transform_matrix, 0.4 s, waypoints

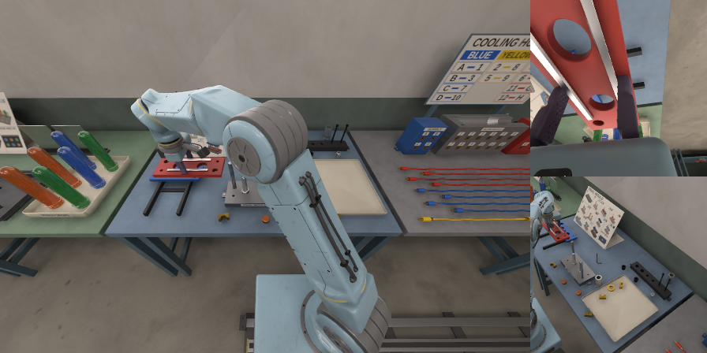R 423 445 218, 0 0 -100, -100 0 0, 58. Base. Head 0 47. Camera 20 185 616, 68 0 -73, 0 -100 0
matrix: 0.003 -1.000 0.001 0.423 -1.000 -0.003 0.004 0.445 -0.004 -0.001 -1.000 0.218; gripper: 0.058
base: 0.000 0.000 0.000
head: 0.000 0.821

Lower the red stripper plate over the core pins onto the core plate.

matrix: 0.003 -1.000 0.010 0.441 -1.000 -0.003 0.004 0.298 -0.004 -0.010 -1.000 0.235; gripper: 0.048
head: -0.002 0.821
